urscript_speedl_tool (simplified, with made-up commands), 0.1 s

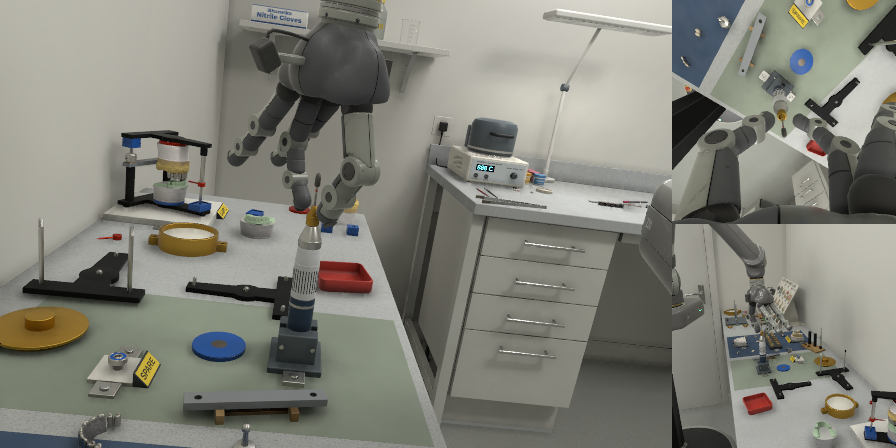R -4 127 569, -5 100 6, -63 -8 77, 24, tips 0 -25 175, 30 122 159, 0 22 178, -30 122 159. Camera 1181, 4 26 96, 99 -13 0

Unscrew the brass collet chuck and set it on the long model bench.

speedl(in_tool([0.001, -0.006, 0.059, 0.00, 0.00, 0.00]), a=5)
rq_move(215)
set_thumb([0.000, 0.000, 0.000])
set_index([0.000, 0.000, 0.000])
set_middle([0.000, 0.000, 0.000])
set_ring([0.000, 0.000, 0.000])
